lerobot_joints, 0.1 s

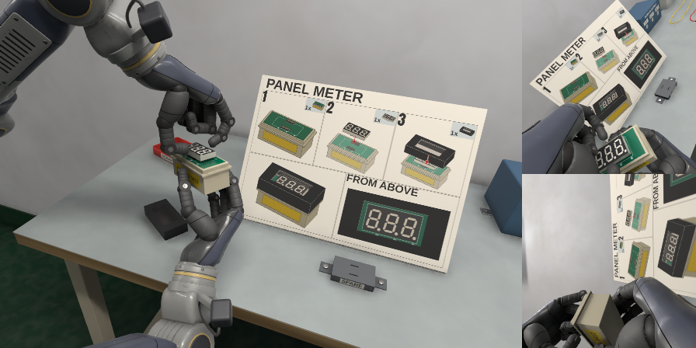R joints -78 54 110 60 86 -75 -25, 497 163 188, 5 67 74, 100 -3 -3, 36, tips 13 22 124, 21 72 125, 4 73 125, -13 73 122, -28 68 109. L joints 44 72 -57 108 56 -98 47, 498 167 218, -5 -13 -99, -100 3 4, 20, tips 17 -23 107, 17 -71 108, 6 -44 68, -10 -42 60, -22 -40 54. Torso joints 533. Base. Camera 265 -189 442, 61 60 -52, 73 -69 6
{"right_j1.pos": -78.0, "right_j2.pos": 54.3, "right_j3.pos": 110.1, "right_j4.pos": 59.7, "right_j5.pos": 86.3, "right_j6.pos": -74.7, "right_j7.pos": -25.1, "right_grip.pos": 37, "right_thumb_x.pos": 12.9, "right_thumb_y.pos": 21.6, "right_thumb_z.pos": 124.0, "right_index_x.pos": 20.7, "right_index_y.pos": 71.7, "right_index_z.pos": 125.3, "right_middle_x.pos": 3.6, "right_middle_y.pos": 72.7, "right_middle_z.pos": 125.5, "right_ring_x.pos": -12.7, "right_ring_y.pos": 73.3, "right_ring_z.pos": 121.9, "right_little_x.pos": -27.7, "right_little_y.pos": 67.6, "right_little_z.pos": 109.4, "left_j1.pos": 44.4, "left_j2.pos": 71.5, "left_j3.pos": -57.2, "left_j4.pos": 108.1, "left_j5.pos": 56.4, "left_j6.pos": -97.8, "left_j7.pos": 46.9, "left_grip.pos": 21, "left_thumb_x.pos": 17.0, "left_thumb_y.pos": -22.9, "left_thumb_z.pos": 107.0, "left_index_x.pos": 17.2, "left_index_y.pos": -71.1, "left_index_z.pos": 107.7, "left_middle_x.pos": 6.2, "left_middle_y.pos": -44.2, "left_middle_z.pos": 67.8, "left_ring_x.pos": -9.8, "left_ring_y.pos": -41.8, "left_ring_z.pos": 60.4, "left_little_x.pos": -21.9, "left_little_y.pos": -39.9, "left_little_z.pos": 53.7, "t1.pos": 533.5, "forward.pos": 0.0, "left.pos": 0.0, "turn_left.pos": 0.0}

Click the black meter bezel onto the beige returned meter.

{"right_j1.pos": -78.0, "right_j2.pos": 54.4, "right_j3.pos": 110.1, "right_j4.pos": 59.8, "right_j5.pos": 86.3, "right_j6.pos": -74.7, "right_j7.pos": -25.0, "right_grip.pos": 22, "right_thumb_x.pos": 16.4, "right_thumb_y.pos": 64.5, "right_thumb_z.pos": 106.2, "right_index_x.pos": 20.1, "right_index_y.pos": 46.8, "right_index_z.pos": 117.4, "right_middle_x.pos": 4.2, "right_middle_y.pos": 59.0, "right_middle_z.pos": 121.3, "right_ring_x.pos": -12.5, "right_ring_y.pos": 66.4, "right_ring_z.pos": 120.1, "right_little_x.pos": -27.6, "right_little_y.pos": 68.0, "right_little_z.pos": 109.4, "left_j1.pos": 44.4, "left_j2.pos": 71.6, "left_j3.pos": -57.2, "left_j4.pos": 108.1, "left_j5.pos": 56.5, "left_j6.pos": -97.9, "left_j7.pos": 46.9, "left_grip.pos": 21, "left_thumb_x.pos": 17.2, "left_thumb_y.pos": -22.8, "left_thumb_z.pos": 107.0, "left_index_x.pos": 17.0, "left_index_y.pos": -71.3, "left_index_z.pos": 107.3, "left_middle_x.pos": 6.2, "left_middle_y.pos": -43.8, "left_middle_z.pos": 73.3, "left_ring_x.pos": -9.8, "left_ring_y.pos": -40.1, "left_ring_z.pos": 65.0, "left_little_x.pos": -21.2, "left_little_y.pos": -39.4, "left_little_z.pos": 58.4, "t1.pos": 533.5, "forward.pos": 0.0, "left.pos": 0.0, "turn_left.pos": 0.0}
